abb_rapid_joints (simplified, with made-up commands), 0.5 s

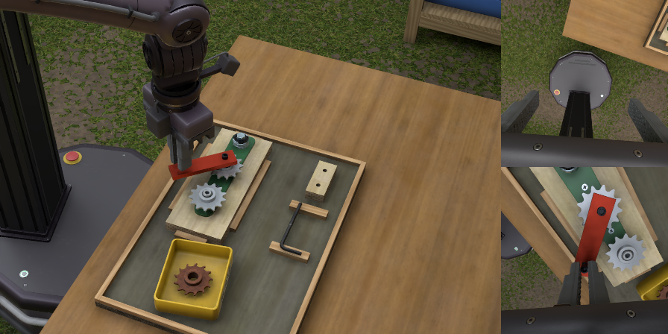R joints 92 79 -120 115 -65 -11 -105, 354 -362 88, 0 0 -100, 74 -67 0, 8. L joints 149 6 -120 127 -37 36 -148, 308 -9 314, 0 0 -100, 0 -100 0, 110. Torso joints 803. Camera 566 -1182 956, -9 68 -72, 99 14 1
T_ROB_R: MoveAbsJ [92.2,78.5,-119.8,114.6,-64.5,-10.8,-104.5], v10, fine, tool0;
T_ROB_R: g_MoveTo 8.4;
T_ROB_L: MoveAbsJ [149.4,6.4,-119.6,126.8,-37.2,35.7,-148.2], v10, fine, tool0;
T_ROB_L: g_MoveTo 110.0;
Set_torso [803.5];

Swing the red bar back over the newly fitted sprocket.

T_ROB_R: MoveAbsJ [92.6,77.4,-119.0,107.7,-64.6,-7.4,-142.6], v80, fine, tool0;
T_ROB_R: g_MoveTo 0.0;
